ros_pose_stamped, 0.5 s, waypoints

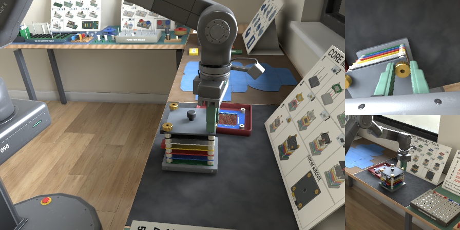R 714 45 889, -1 0 -100, -6 -100 0, 23. Base. Camera 789 -516 1241, -26 83 -50, 96 27 -4
pose: {position: {x: 0.7137, y: 0.0448, z: 0.8892}, orientation: {x: 1.000, y: -0.030, z: -0.003, w: 0.000}}
gripper: {position: 0.0233}
base: {forward: 0.0000, left: 0.0000, turn_left: 0.000}

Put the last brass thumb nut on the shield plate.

pose: {position: {x: 0.7132, y: 0.0446, z: 0.8819}, orientation: {x: 0.915, y: -0.402, z: 0.000, w: 0.000}}
gripper: {position: 0.0003}
